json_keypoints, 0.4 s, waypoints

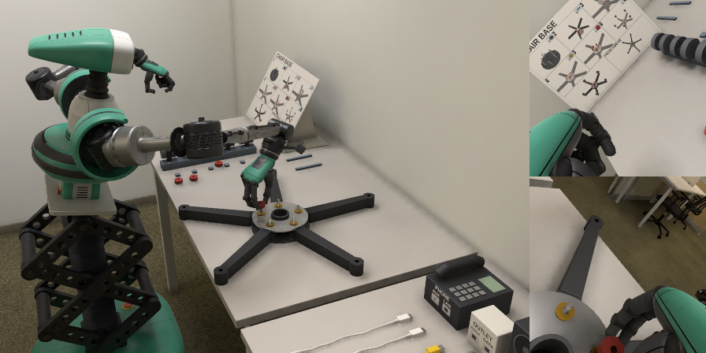R 467 -310 78, 0 -3 -100, -93 -37 1, 21, tips 15 28 124, 24 65 125, 6 64 125, -10 43 56, -22 42 51. L 356 462 182, 1 1 -100, -97 26 -1, 21, tips 17 -22 107, 17 -72 108, 7 -44 75, -9 -40 66, -22 -39 60. Base. Camera -54 -1736 954, 31 83 -46, 93 -37 -3
{"right": {"points": [466.8, -306.7, 197.5, 485.6, -302.7, 77.3, 447.6, -318.1, 77.8], "thumb": [15.4, 28.4, 124.1], "index": [24.2, 64.7, 125.1], "middle": [6.5, 64.1, 124.8], "ring": [-10.4, 42.8, 55.8], "little": [-22.1, 41.9, 50.9]}, "left": {"points": [354.3, 461.2, 302.3, 336.1, 467.5, 182.1, 375.8, 457.0, 182.5], "thumb": [17.0, -21.8, 106.8], "index": [16.9, -71.6, 107.9], "middle": [6.6, -44.0, 74.8], "ring": [-9.5, -40.3, 65.7], "little": [-21.6, -39.1, 59.8]}, "base": [0.0, 0.0, 0.000]}

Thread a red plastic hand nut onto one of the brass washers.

{"right": {"points": [466.9, -306.7, 193.2, 478.9, -305.5, 73.1, 454.7, -315.2, 73.4], "thumb": [17.2, 48.8, 117.3], "index": [22.1, 53.1, 121.3], "middle": [6.2, 55.5, 122.0], "ring": [-10.6, 43.1, 55.7], "little": [-21.7, 41.9, 50.9]}, "left": {"points": [354.4, 461.4, 302.1, 336.3, 467.7, 181.9, 375.9, 457.2, 182.3], "thumb": [16.5, -22.4, 107.2], "index": [16.7, -71.0, 107.7], "middle": [6.0, -43.7, 74.5], "ring": [-9.5, -39.6, 65.4], "little": [-21.3, -39.2, 59.2]}}
